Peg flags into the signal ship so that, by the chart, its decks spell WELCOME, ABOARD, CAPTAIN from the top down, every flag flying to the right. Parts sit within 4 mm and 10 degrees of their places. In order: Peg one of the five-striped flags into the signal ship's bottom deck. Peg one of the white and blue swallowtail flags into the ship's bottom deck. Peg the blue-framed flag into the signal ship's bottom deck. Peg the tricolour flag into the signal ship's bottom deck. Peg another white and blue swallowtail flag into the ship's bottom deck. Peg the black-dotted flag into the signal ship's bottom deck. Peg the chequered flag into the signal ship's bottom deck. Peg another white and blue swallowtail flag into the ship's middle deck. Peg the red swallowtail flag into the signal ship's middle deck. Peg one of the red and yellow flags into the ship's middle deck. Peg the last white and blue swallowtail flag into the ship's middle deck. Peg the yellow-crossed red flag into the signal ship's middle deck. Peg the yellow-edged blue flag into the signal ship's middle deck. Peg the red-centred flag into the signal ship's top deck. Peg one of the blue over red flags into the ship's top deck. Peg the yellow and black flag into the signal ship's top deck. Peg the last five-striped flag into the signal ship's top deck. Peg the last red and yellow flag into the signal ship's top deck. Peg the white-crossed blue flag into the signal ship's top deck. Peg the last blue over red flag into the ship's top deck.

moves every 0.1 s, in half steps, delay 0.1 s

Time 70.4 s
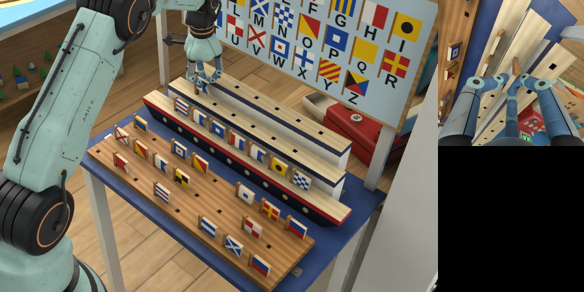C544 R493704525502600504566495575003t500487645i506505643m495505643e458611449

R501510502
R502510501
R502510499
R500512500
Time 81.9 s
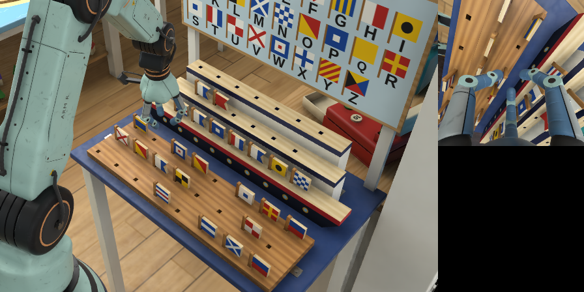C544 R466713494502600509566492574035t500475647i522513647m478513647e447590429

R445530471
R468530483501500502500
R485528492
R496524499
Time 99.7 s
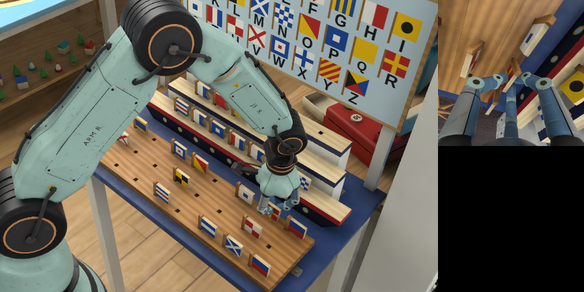C544 R536729440502599510565492575007t500486646i508506644m491507644e481602415

R501502502i483487486m517488487
Rt500519490i483487487m517488487
hold
R502490499
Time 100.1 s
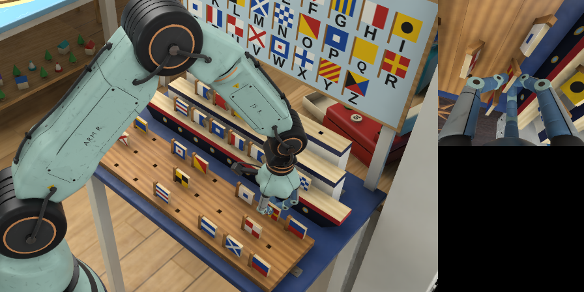C544 R536729440501600510565492575003t500487645i505506643m494506643e481602415

R502478499
R502462499
R501450502
R503444510
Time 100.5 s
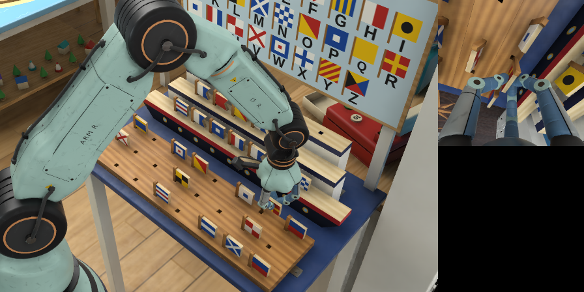C544 R537721440502599510565491575003t500487646i505506643m494506643e477598413

R505442524t500519489
R507440550498502501500
R511440570496502499500
R512446580
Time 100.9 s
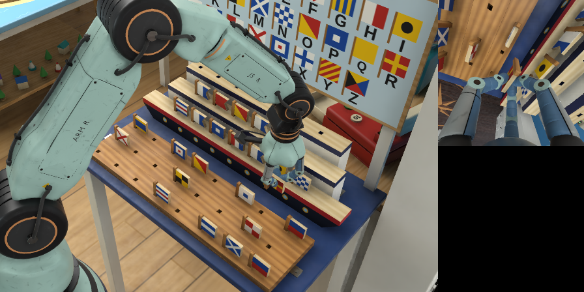C544 R538708450502600508566492575003t500487646i505506643m494506643e473596415

R514452586498500499500
R513466584496500499500
R513476584
R513488582498502499500
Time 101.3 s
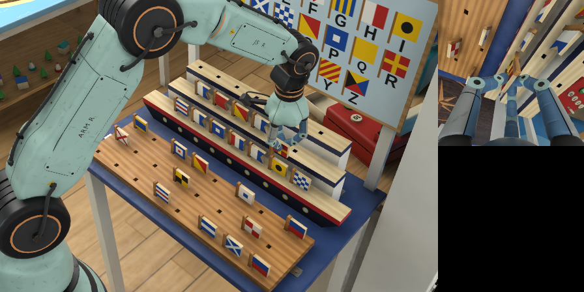C544 R540701466502600506566494575003t500487646i505506643m494506643e473598420

R513496576
R509502556499500498500
R506506534
R502506514500500500500
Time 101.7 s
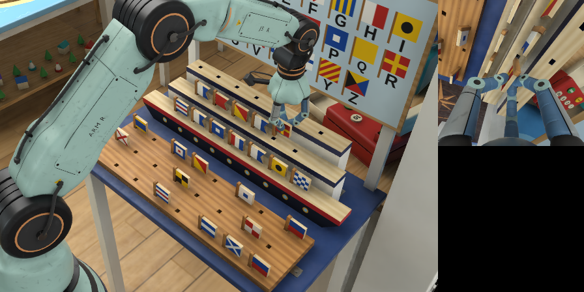C544 R543700480503600504566495575003t500487646i505506643m494506643e477605428

R501508504
R500506500
R500506500
hold
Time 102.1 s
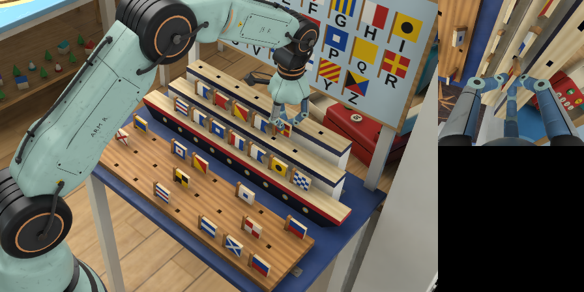C544 R543701481503600504567495574003t500487646i505506643m494506643e478607429

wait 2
R499502498
R499508498500498500500
R499510498
R500512500500498500500
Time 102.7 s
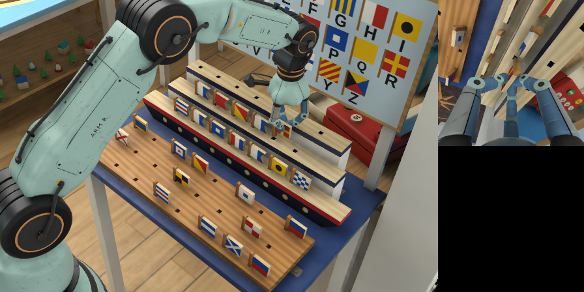C544 R543702481503600504566495575003t500487646i505506643m494506643e478607429

R500512500
R500512500
R502510501
R502510501
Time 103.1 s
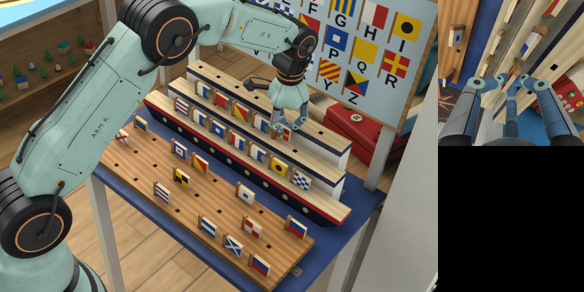C544 R543705481503600504565495575003t500487646i505506643m494506643e479609430

R501512502
R501512502
R500510500
R500508500i483488486
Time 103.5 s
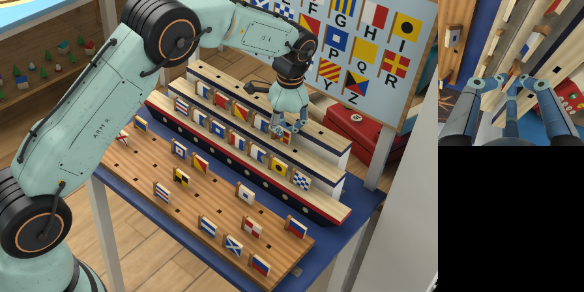C544 R543707482503600504565495575003t500487646i505505643m494506643e479609430

hold
hold
R500504500t500515491i487490489m514491490
Rt500506497i495496497m505496497
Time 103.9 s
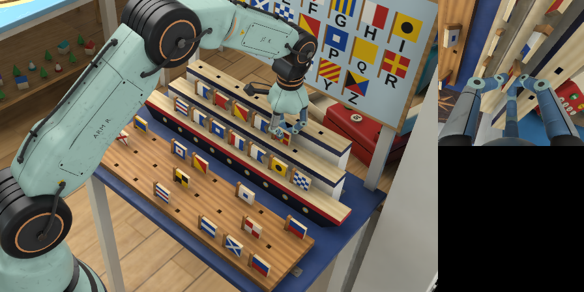C544 R543708481503600504565495575003t500487646i504506643m494506643e479610430

R498500501t500499500i501500500m499500500
R498496501t500497500i502501500m498501500
R498484499t500496500i504502500m496502500
R499470498t500489500i513506502m490505502
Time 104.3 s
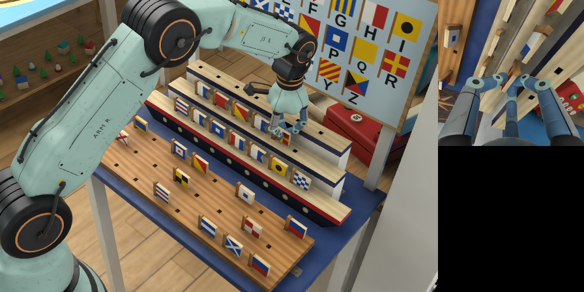C544 R543708481503600504565495575007t500485646i506507643m492507643e479609430

R499466498t500491501i516506503m487506503
R498470501i512504503m490504503
R489480505
R472490511501500502500
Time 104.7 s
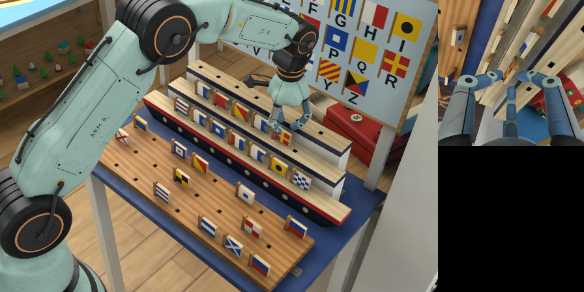C544 R543701481503600504565495575032t500475647i520512646m481512646e477607429

R443498519
R421504528502500499500m499500500
R407508533502500499500
R405512531502500501500
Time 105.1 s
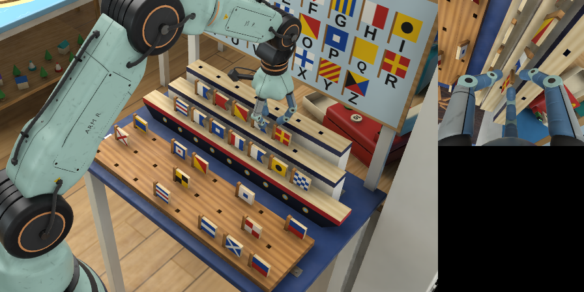C544 R531701485503600505565494575034t500475647i522513646m479513647e471602429

R404516534
R404518534
R404520534502500501500
R406522533503500503500
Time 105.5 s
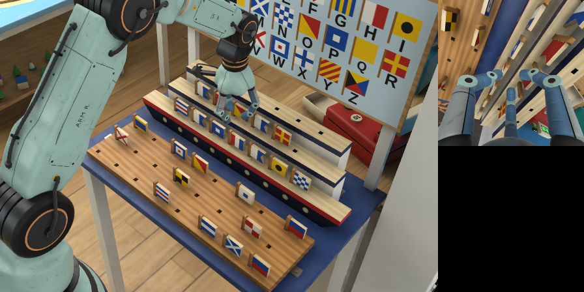C544 R510704493503600506565494575035t500475647i522513646m478513647e462597431

R405524531
R401524532
R404524534502500501500
R406524533
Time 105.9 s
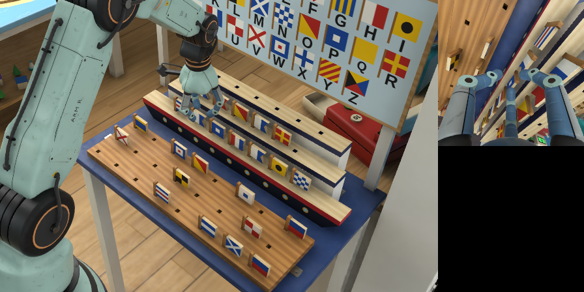C544 R486710501502600507566493575035t500475647i522513646m478513647e453596434

R404526534
R404526534502500501500
R405524531
R413522529503500503500
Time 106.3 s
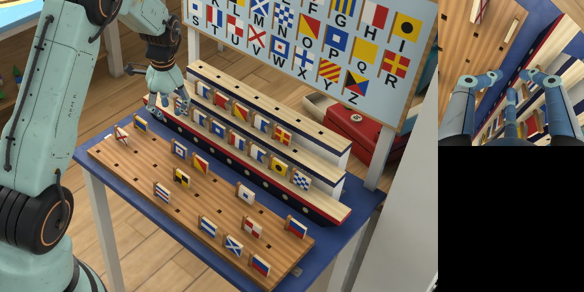C544 R465715508502600509566492575035t500475647i522513646m478513647e446597440

R436522522
R460522514
R483522507
R494520502
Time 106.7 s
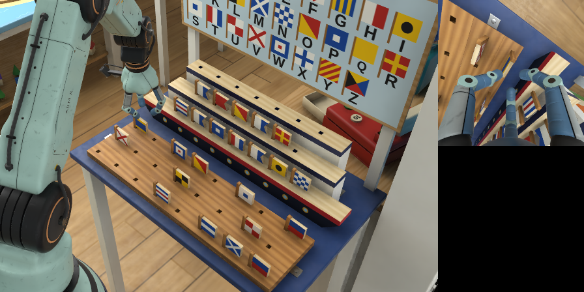C544 R453719512501600510566492575035t500475647i522513646m478513647e444599443

R500512500
R502508499
hold
R500502500
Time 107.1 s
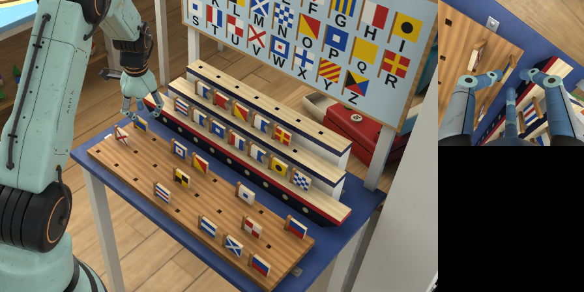C544 R452723513500600510566492575035t500475647i522513646m478513647e444600445

hold
hold
R498512501t500512500i490494500m510494500
R498524499
R500526500i490494500m510494500
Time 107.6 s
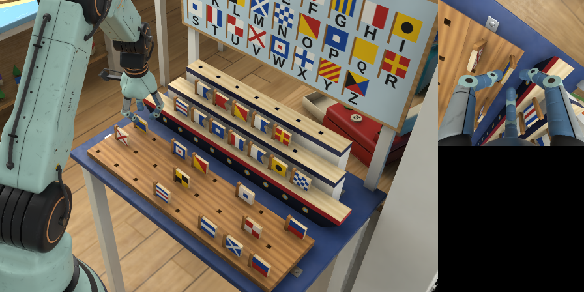C544 R452724513500600510566492575030t500478647i520512647m480512647e444601445

R502520501t500506497i492496496m508496496
R500514500t500512494i485492491m515491491
R500510500t500518490i481488486m519488486
R500506500t500518490i483488487m518488486
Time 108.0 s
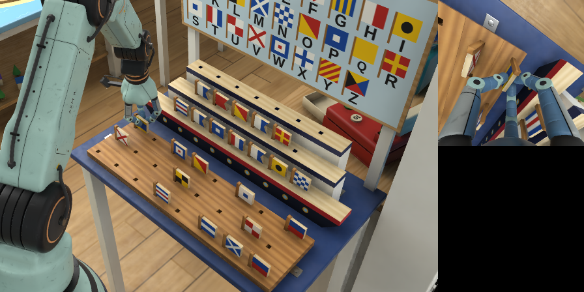C544 R452728513500600510566492575005t500487646i506507644m493506644e444603448

Rt500519489i483487486m517487486
Rm517487486
R501502502
R502492499
R502480499
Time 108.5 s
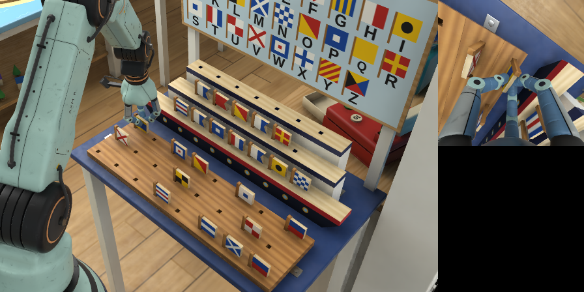C544 R452728513500600510566493575004t500488645i506506643m494506643e444603448

R502468499m517487486
R504462499
R513460496
R528462489
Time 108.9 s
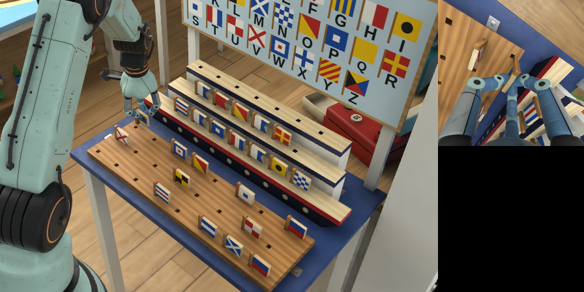C544 R453722512500600510566492575003t500488645i505506643m494506643e444600444

R556460477
R582462467498500499500
R597464462
R599468461
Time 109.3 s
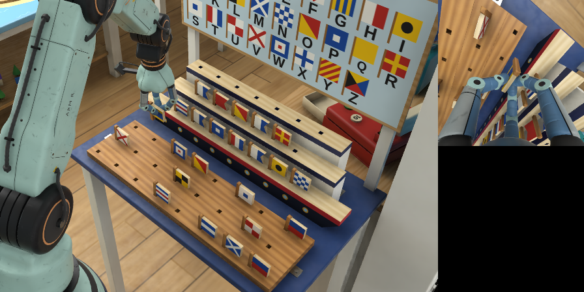C544 R467713507501600509566493575003t500488645i505506643m494506643e447596438

R597470460498500499500
R598468459
R597470462498502499500
R599470461
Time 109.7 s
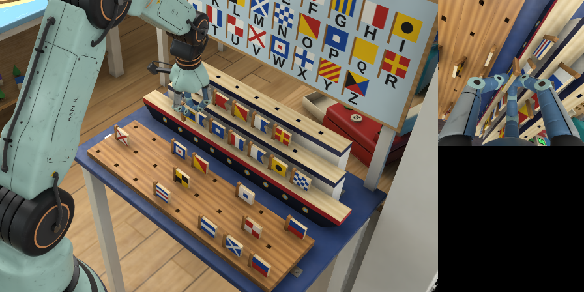C544 R489706498501600509566493575003t500488645i505506643m494506643e453594431

R597470460498500499500
R598470459497500497500
R599470461
R599470461498502499500
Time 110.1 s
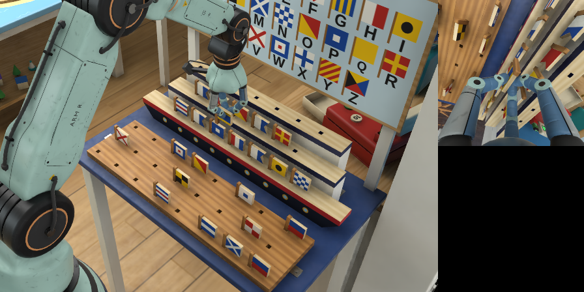C544 R510699489502600507566493575003t500488645i505506643m494506643e460594427

R599470461
R597470460498500499500
R597470460497500497500
R597472462
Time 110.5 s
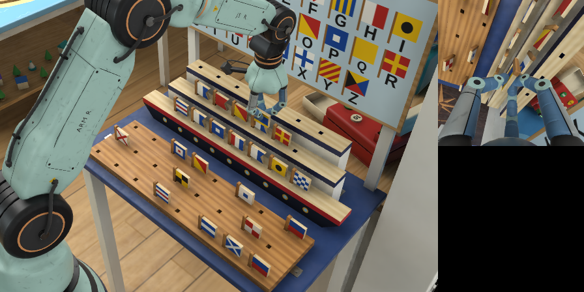C544 R532692480502600506566494575003t500488645i505506643m494506643e468597425

R595478462498500499500
R589488464
R565506474
R539524484
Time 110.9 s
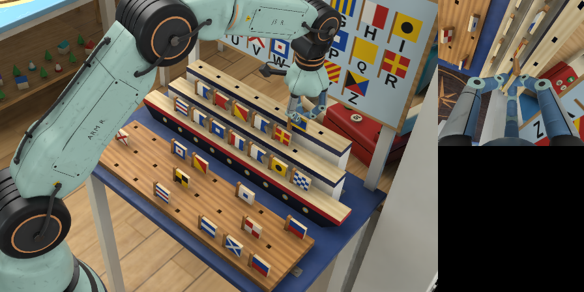C544 R552689472502600505566495575003t500488645i505506643m494506643e478604424

R517540493
R506550498
R500546500
R500532500
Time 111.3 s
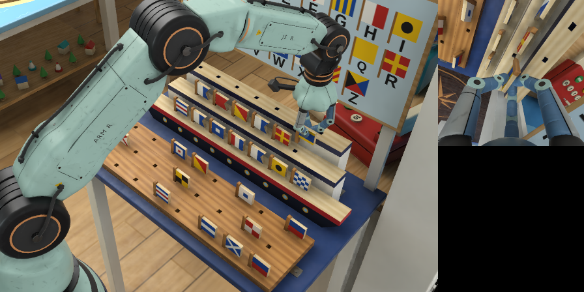C544 R556698471503600505566495575003t500488645i505506643m494506643e483609425

R500518500
R498512501
hold
hold
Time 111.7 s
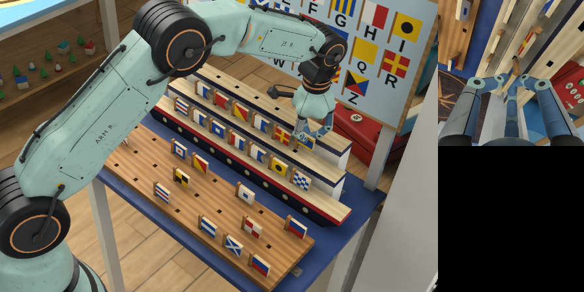C544 R555702471503600505566495575003t500488645i505506643m494506643e484610425

hold
R500502500
R499506498
R498510499
R498512499
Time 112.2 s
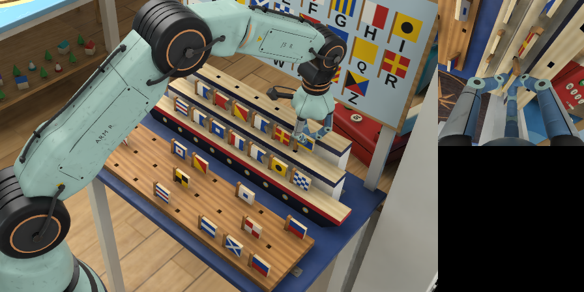C544 R555703471503600505566495575003t500488645i505506643m494506643e484610425

R500512500
R502510501
R501510502
R501510502
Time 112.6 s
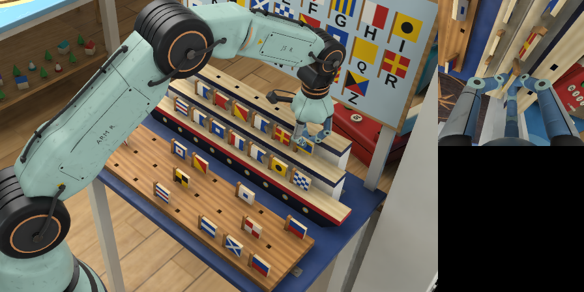C544 R555705471503600505566495575003t500488645i505506643m494506643e485611426

R501512502
R502512501
R500512500
R500508500
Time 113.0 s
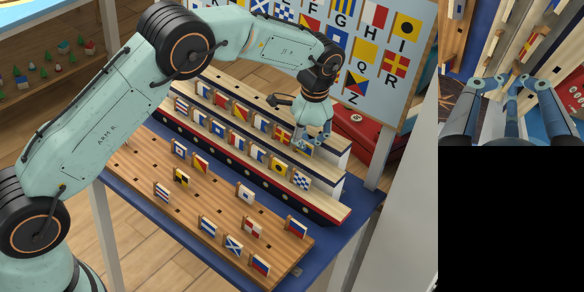C544 R556707471503600505566495575003t500488645i505506643m494506643e485612426

hold
hold
R498506501t500513494i489492492m512491492
Rt500503498i497498498m503498498
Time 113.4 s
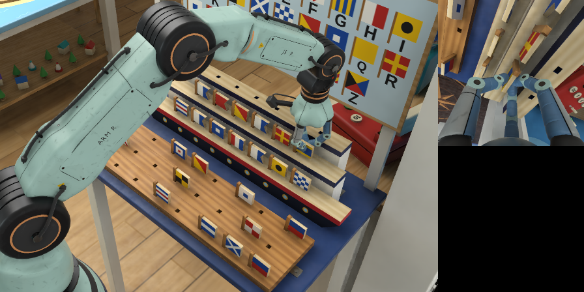C544 R556708471503600505566495575003t500488645i505506643m494506643e485612426

R498502499t500498500i501501500m499501500
R498498499t500497500i503502500m497502500
R498484501t500494500i506503500m494503500
R500472500t500489501i512504502m488504502
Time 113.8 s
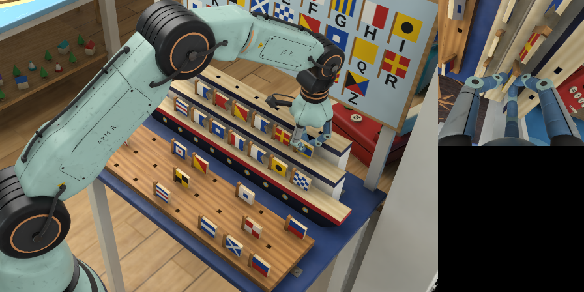C544 R555707471503600505566495575010t500485646i508508643m492508644e485612426

R499468498t500491501i512504503m488504503
R498472501i509503503
R487482504i505502502m495502501
R469490507
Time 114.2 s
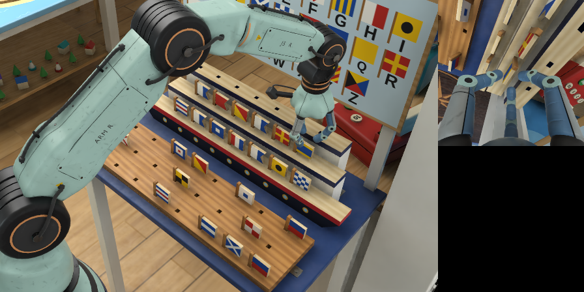C544 R554701471503600505566495575033t500475647i520512646m480512646e483609425

R440498514
R412506521502500501500i501500500
R399512525
R398518523502500501500
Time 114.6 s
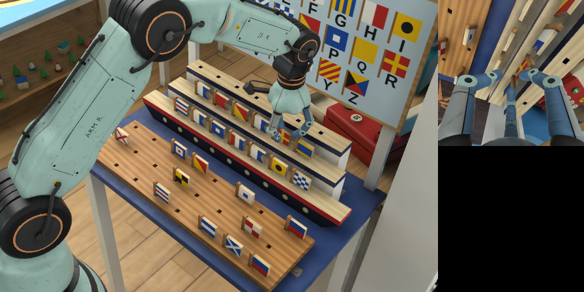C544 R540701474503600506566494574034t500475647i521513646m478513646e476603425

R398522523
R396524523502500501500
R395524526
R395524526503498503500
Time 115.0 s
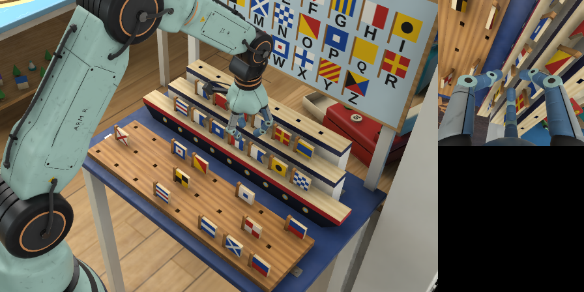C544 R514707480503600507566492574035t500475647i522513646m478513646e463595425

R395524526
R396526523
R400528522502500501500
R405532523
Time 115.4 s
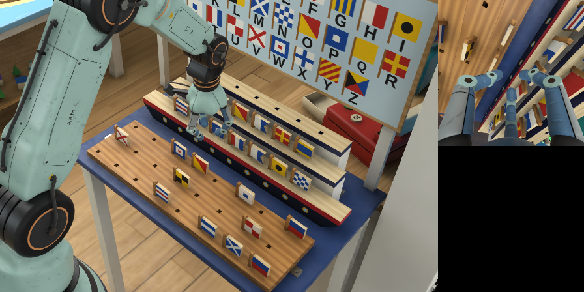C544 R494712485502600508566492575035t500475647i522513646m478513646e457592426

R432532517503500503500
R459532508
R480530504
R494526502
